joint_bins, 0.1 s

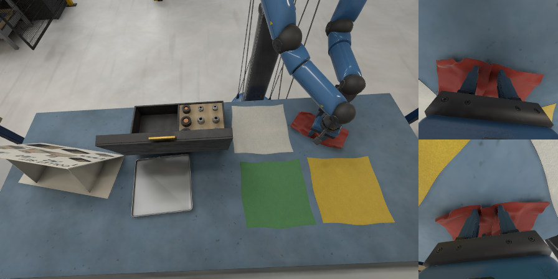R joints -31 35 42 9 -81 -116, 515 83 16, -14 11 -98, -58 -81 -1, 42. L joints -12 0 94 1 -91 -24, 440 136 15, 5 -2 -100, 58 81 1, 42. Torso joints 802. Base. Camera 886 -403 788, -46 0 -89, 8 100 -4

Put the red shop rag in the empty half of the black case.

128 130 125 129 128 127 122 128 128 128 128 128 128 124 128 128 128 128
